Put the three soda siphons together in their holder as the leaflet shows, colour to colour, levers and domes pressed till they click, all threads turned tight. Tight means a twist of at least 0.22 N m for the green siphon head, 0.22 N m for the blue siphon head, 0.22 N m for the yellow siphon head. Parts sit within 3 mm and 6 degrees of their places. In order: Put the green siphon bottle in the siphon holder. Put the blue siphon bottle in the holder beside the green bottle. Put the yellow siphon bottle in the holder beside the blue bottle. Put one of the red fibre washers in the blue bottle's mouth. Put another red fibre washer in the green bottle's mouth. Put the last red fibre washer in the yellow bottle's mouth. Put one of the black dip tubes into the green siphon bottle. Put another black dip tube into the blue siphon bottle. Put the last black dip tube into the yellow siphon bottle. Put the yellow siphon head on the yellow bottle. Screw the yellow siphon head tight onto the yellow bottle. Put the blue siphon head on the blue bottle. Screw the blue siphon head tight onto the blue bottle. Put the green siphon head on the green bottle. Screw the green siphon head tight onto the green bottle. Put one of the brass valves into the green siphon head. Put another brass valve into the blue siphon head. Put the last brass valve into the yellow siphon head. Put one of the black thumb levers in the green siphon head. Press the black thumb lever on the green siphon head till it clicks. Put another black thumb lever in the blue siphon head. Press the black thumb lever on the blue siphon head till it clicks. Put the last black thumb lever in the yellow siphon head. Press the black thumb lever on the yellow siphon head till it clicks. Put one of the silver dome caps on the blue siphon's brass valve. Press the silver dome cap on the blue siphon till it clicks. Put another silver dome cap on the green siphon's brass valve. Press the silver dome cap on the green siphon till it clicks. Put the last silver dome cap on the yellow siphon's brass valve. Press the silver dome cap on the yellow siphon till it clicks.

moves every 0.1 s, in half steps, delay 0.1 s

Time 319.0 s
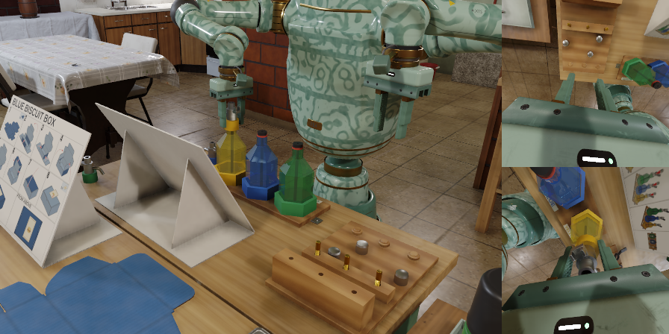C525 R485605546500600499416499446045e448536608 L564575450500600500437500578039e635529464

hold
hold
hold
hold
hold
R500498500500500500468
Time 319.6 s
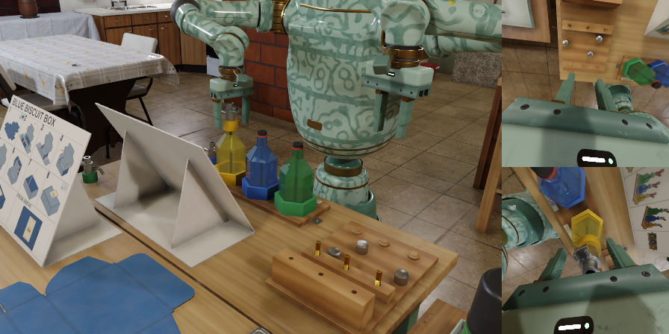C525 R485605547500600499416499446075e448536608 L564575450500600500437500578039e635529464

hold
hold
hold
R502500501500500500532
hold
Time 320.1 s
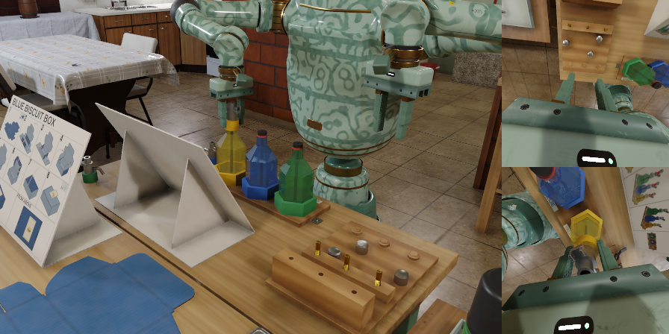C525 R484605546500600499416499446043e448536607 L564575450500600500437500578039e635529464

hold
hold
R500498500500500500468
hold
hold
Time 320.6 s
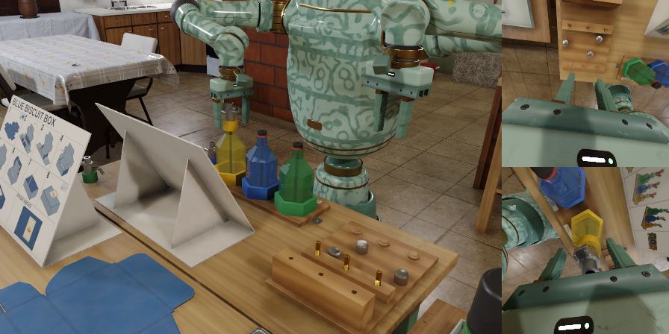C525 R485605546500600499416499446073e448536607 L564575450500600500437500578039e635529464

hold
R502500501500500500532
hold
hold
hold
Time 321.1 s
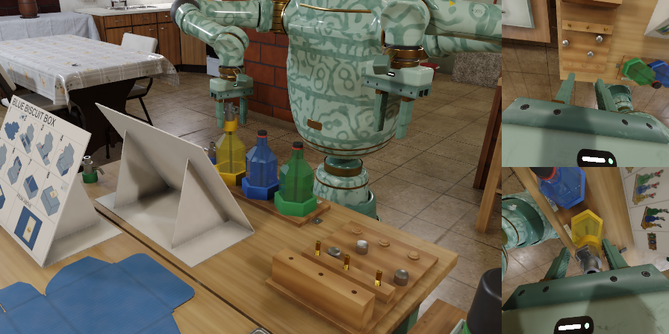C525 R485605546500600499416499446075e448536607 L564575450500600500437500578039e635529464

hold
hold
R496500499
R492498497
R491498496
R491498496
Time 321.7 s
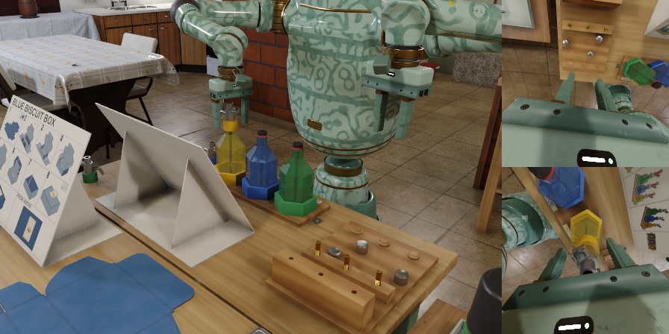C525 R484605546500600499416499446075e448536607 L564575450500600500437500578039e635529464

hold
hold
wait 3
R500500500500500500468
hold
hold
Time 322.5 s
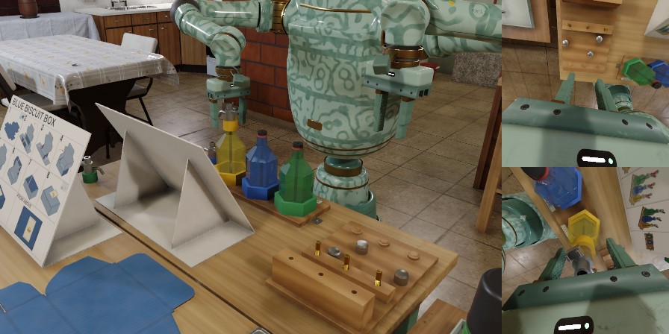C525 R483605545500600499416499446073e448536608 L564575450500600500437500578039e635529464

hold
R500498500500500500532
hold
hold
hold
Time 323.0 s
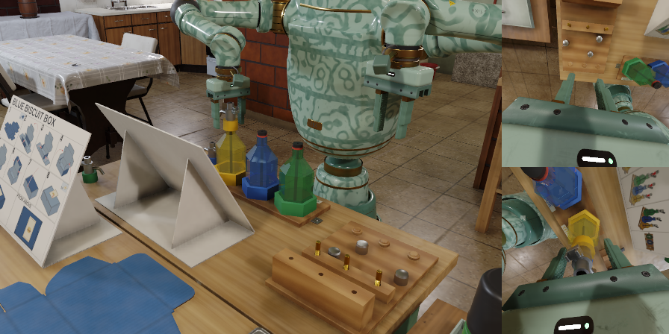C525 R483605545500600499416499446076e448536607 L564575450500600500437500578039e635529464

hold
hold
R502500501
R503500502500500500481
R505500504
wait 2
R502498501498500499491
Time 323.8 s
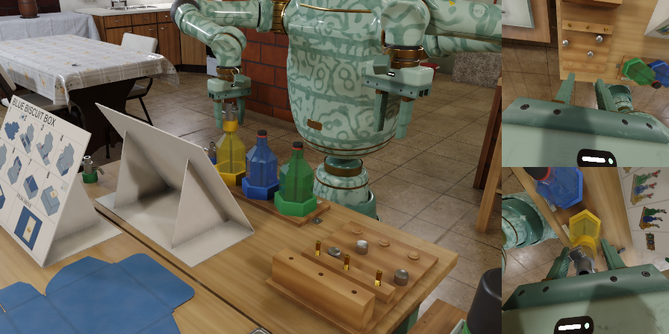C525 R483605546500600499416499446056e448536607 L564575450500600500437500578039e635529464

hold
hold
hold
R500500500502500501497
hold
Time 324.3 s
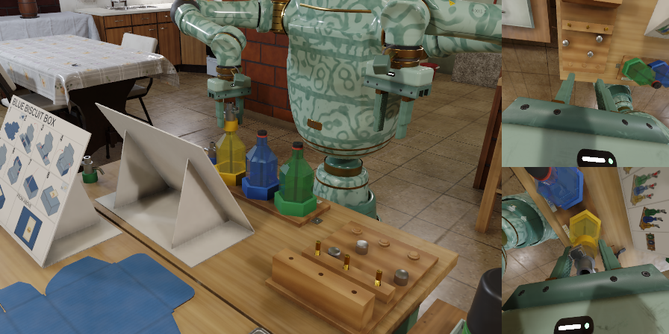C525 R483605546500600498416499446047e448536608 L564575450500600500437500578039e635529464

R500500500500500500497
hold
R500500500500500500497
hold
hold
hold
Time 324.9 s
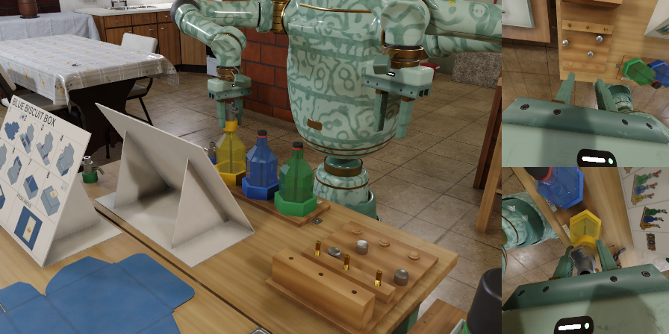C525 R483605546500600499416500446040e448536607 L564575450499600500437500578039e635529464

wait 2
R500498500500534500490
R500500500498568499490
R500500500498582499490
R500500500500580497500
R500500500500558497500
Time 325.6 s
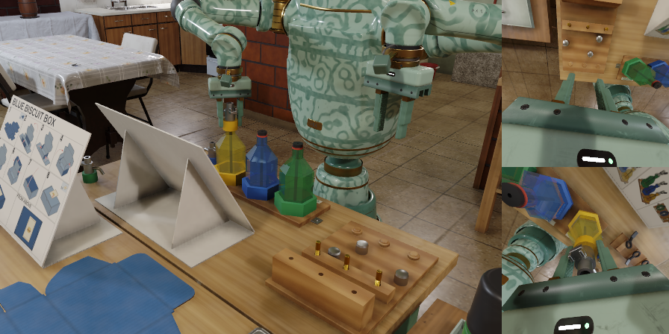C525 R483605546500600499400500490040e449533607 L564575450499600500437500578039e635529464

R502500501500534500500
R502500501500522500500
R500500500500518497500
R500500500500518497500
R502500501500520497500
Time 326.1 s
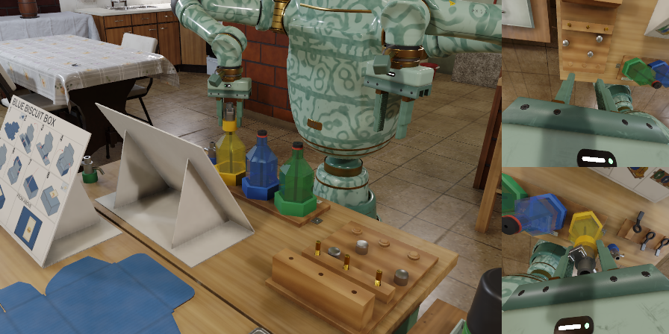C525 R483605546500600499402500520040e449530606 L564575450500600500437500578039e635529464

R502500501498520499500
R502500501500520497500
R500500500500520497500
R500500500500520497500
R502500501500518497500
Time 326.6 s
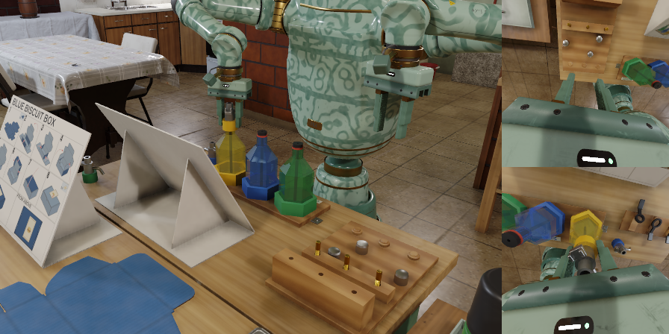C525 R483605546499600499407500538040e449528606 L564575450500600500437500578039e635529464

R502500501500518497500
R502500501500520497500
R503500500500520497500
R503500500500520497500
R502500501500520497500
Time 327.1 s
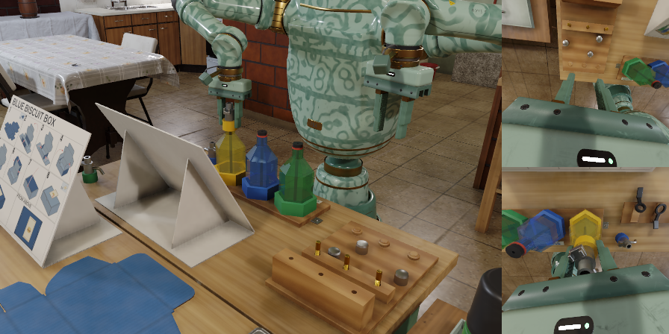C525 R483605546499600499416500554040e450526605 L564575450500600500437500578039e635529464

R502500501500520497500
R502500501500518497500
R503500500500512497500
hold
hold
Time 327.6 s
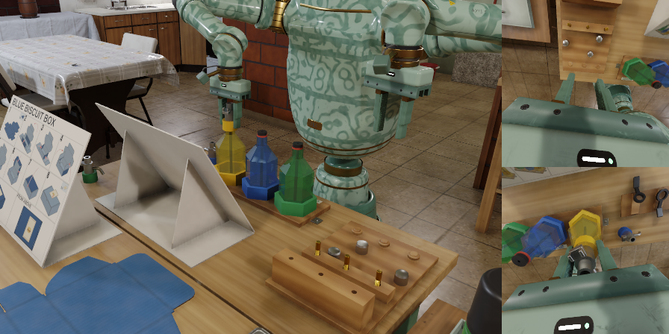C525 R483605546499600499424500565040e450525605 L564575450500600500437500578039e635529464

R500500500
hold
R502500501498506496500
R502500501498512496500
R503500500500516497500
R503500500500516497500
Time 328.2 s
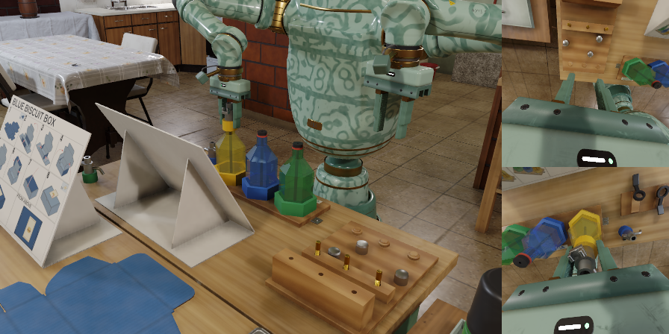C525 R483605546499600499427500568040e450525605 L564575450500600500437500578039e635529464

R503500500498516496500
R500500500498516496500
R500500500497516498500
R500500500497516498500
R501500498498516499500
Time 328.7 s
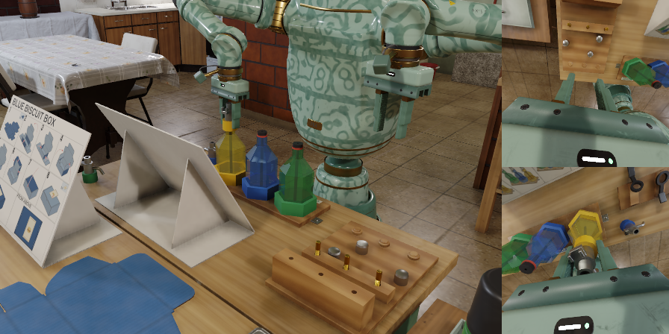C525 R483605546499600499437500578040e451524604 L564575450500600500437500578039e635529464

R501500498498516499500
R500500500497516498500
R500500500497516498500
R500500500497516498500
R501500498497516498500
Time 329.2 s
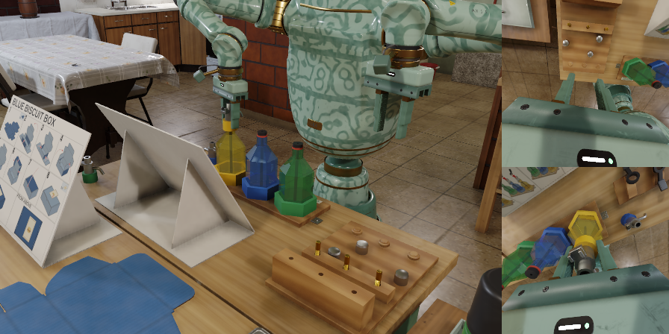C525 R483605546499600499448500585040e451522604 L564575450499600500437500578039e635529464

R501500498497512498500
hold
hold
R500500500498504499522
hold
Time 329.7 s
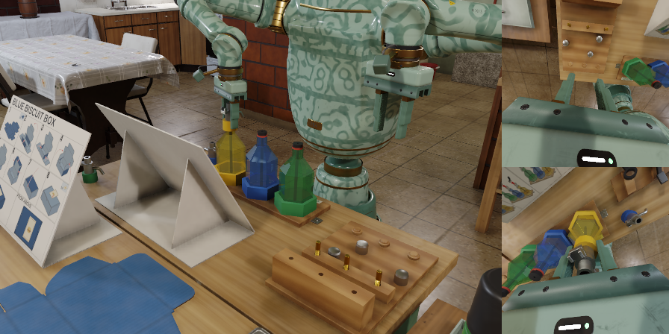C525 R483605546499600499453500588040e451522604 L564575450500600500437500578039e635529464

hold
hold
hold
hold
R500476500
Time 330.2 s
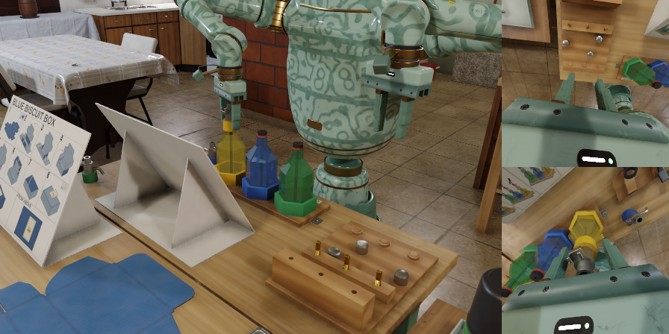C525 R483605546500600499454501589062e451522604 L564575450500600500437500578039e635529464

R500452500501500498500
R500428503501498498500
R498418506500494500500
R496430512502484501500
R493454520503476500500
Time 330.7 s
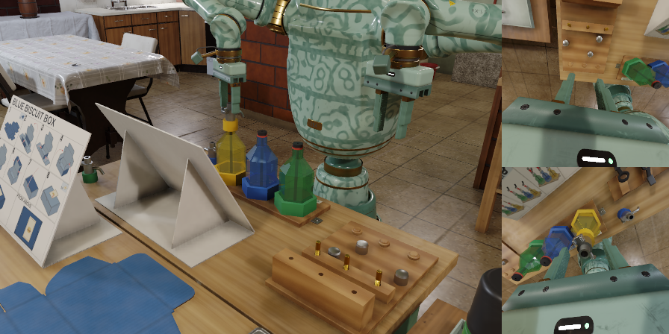C525 R483591546500600499453501588062e453513608 L564575450500600500437500578039e635529464

R490474525501468498500e491506533
R487488525500464500500e488514533
R487496528500462503500e489518529
R487500528502462501500e489516532
R487504528500462500500
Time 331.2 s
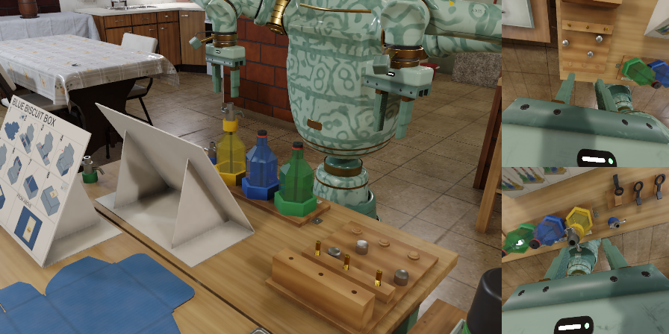C525 R480584552500600499429501570062e451514616 L564575450500600500437500578039e635529464

R487508528500462500500
R487514528500462500500
R487522528500462500500
R488532526499462502500
R488542526500462503500
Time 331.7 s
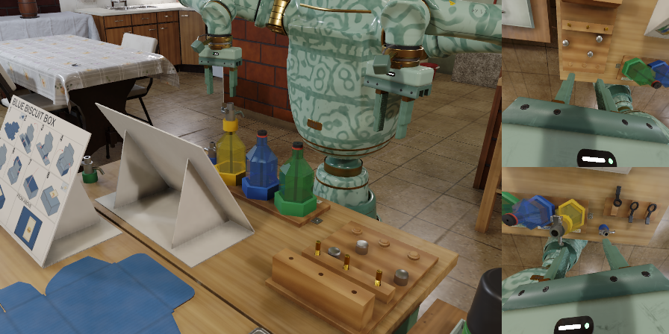C525 R477587560501600499408501540062e448520625 L564575450499600500437500578039e635530464

R487546528502462501500
R487546528500462500500
R487546528500462500500
R489548529500462500500
R488548526499462502500
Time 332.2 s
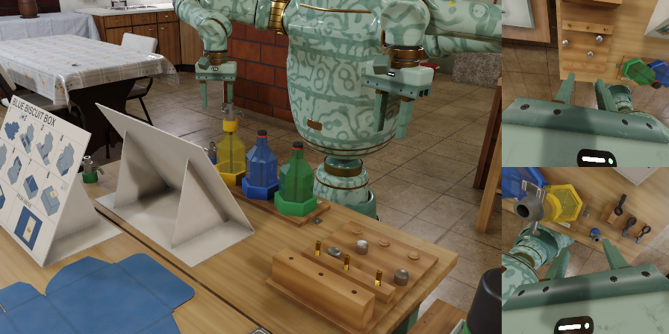C525 R473600567501600500400501505062e446531633 L564575450499600500437500578039e635530464

R488548526499462502500
R487548528500462500500
R487548528500462500500
R488548526499464502500
R490550525499466502500
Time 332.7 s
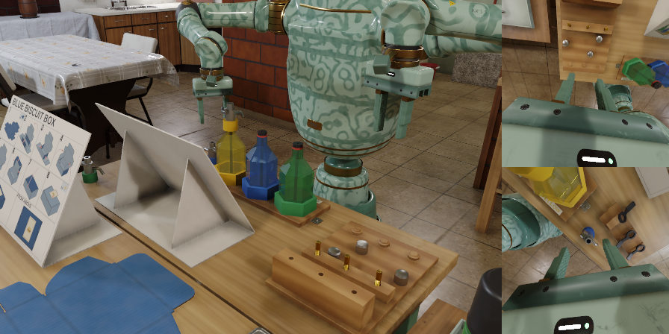C525 R470613574501600500405501470062e447542641 L564575450499600500437500578039e635530464

R491550519500474500500
R495548511502484501500
R498536506499492502500
R500522503
R500508500500500500500
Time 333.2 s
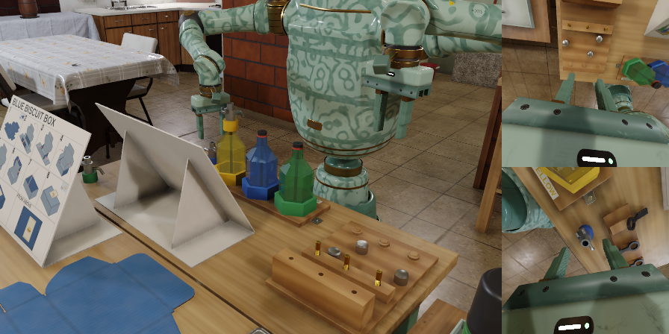C525 R468625578501600500413501451062e448549644 L564575450500600500437500578039e635530464

hold
R500498500
hold
hold
hold
R500514500
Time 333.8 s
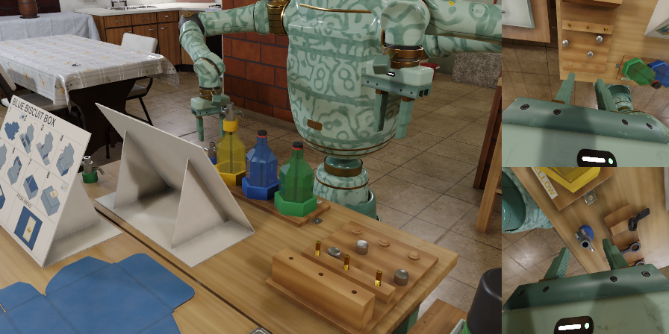C525 R468627579501600500413501450062e448550644 L564575450500600500437500578039e635530464

R502530501
R502546501500502500500
R502556501
R500556500
R500550500499502502500
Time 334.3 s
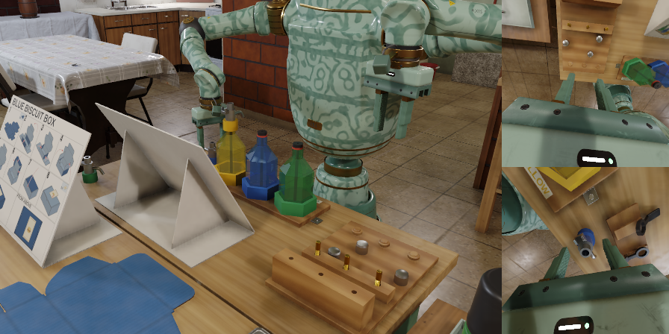C525 R468636579501600500413501451062e449555643 L564575450500600500437500578039e635530464

R500538500
R500524500
R500514500
hold
hold
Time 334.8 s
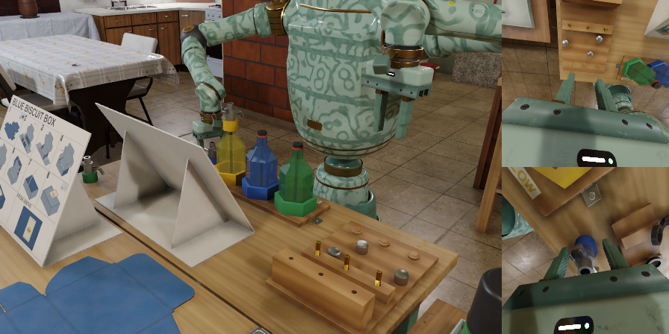C525 R468645579500600500413500452062e450560641 L564575450500600500437500578039e635530464

R502500501500500500460
R502500501500500500460
R500500500500500500460
R500498500500500500460
hold
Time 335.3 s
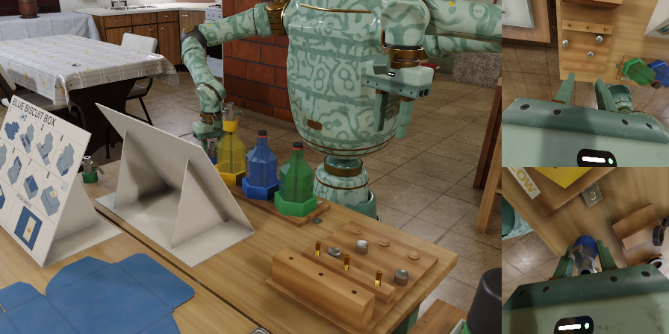C525 R468646579500600500413500452040e450560641 L564575450500600500437500578039e635530464

hold
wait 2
R500476503
R502450501
R504422495500504500500
R509402487500508500500
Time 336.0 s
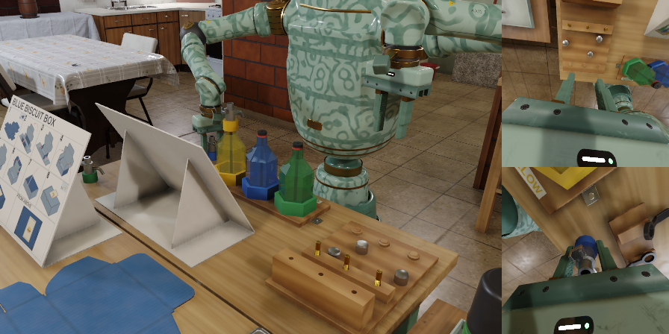C525 R468639579500600500412500452040e449557642 L564575450500600500437500578039e635530464

R518394476501516498500
R525396466501522498500
R529398460501524498500e487436453
R531398458500524500500
R531398458502526501500
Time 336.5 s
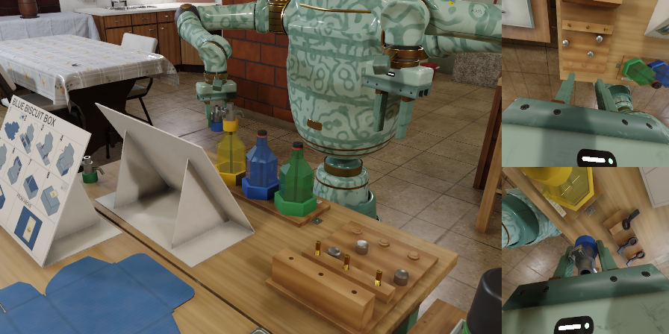C525 R473614571501600499406500466040e446543637 L564575450500600500437500578039e635530464

R532398459501526498500
R529400460501526498500
R529404460500526500500
R532422456500526500500
R534444453501528498500
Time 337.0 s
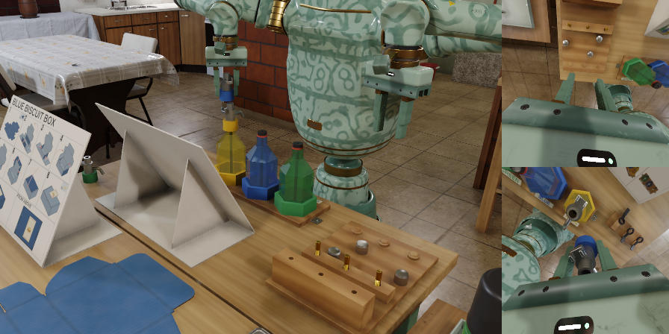C525 R482585559500600500400500492040e448523623 L564575450500600500437500578039e635529464

R536470447501532498500
R541490441498536499500
R545502439497538500500
R546504437498538499500
R545504439498538499500
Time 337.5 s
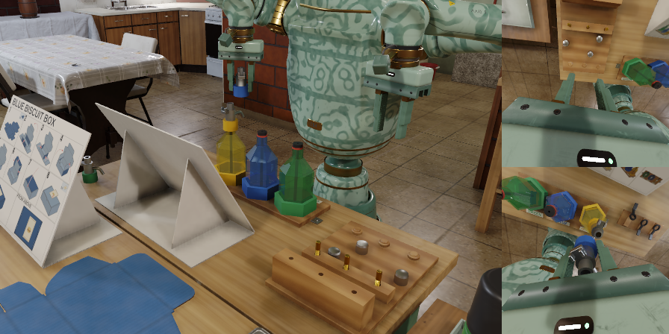C525 R492580543500600500403500525040e454512605 L564575450500600500437500578039e635529464

R542504439498538499500
R541506441498536499500
R539510447500534500500
R529520460500526500500
R517530473497516500500
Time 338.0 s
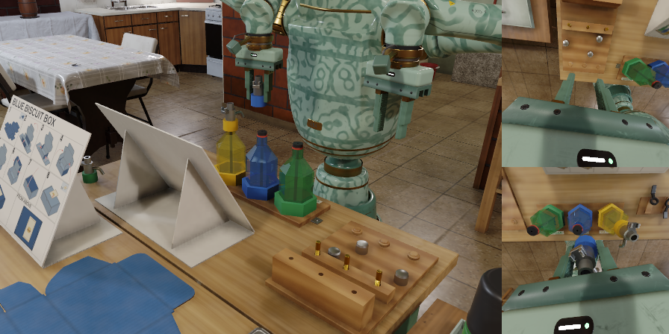C525 R503582528500600501417500555040e464508587 L564575450500600500437500578039e635529464

R508528486497508500500
R502518497
R502508501
hold
hold
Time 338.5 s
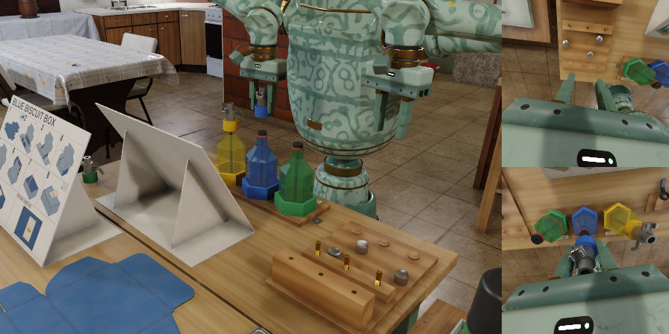C525 R505587525500600500420500560040e467511582 L564575450500600500437500578039e635530464

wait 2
R500504500
R500510497500502500500
R500518497
R501524498500502500500
R501528498499502502500
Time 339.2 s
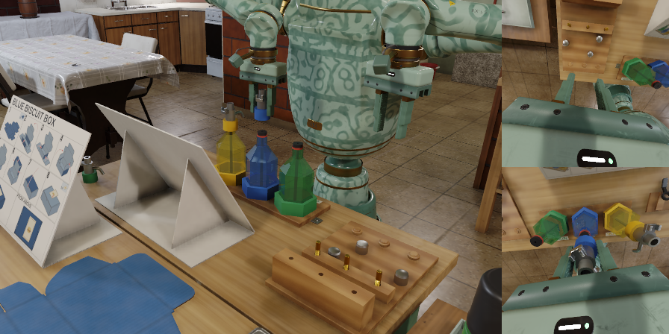C525 R505590525500600500420500560040e466512581 L564575450500600500437500578039e635530464

R501526498
R501522498
R500516500
R500512500
R502510501
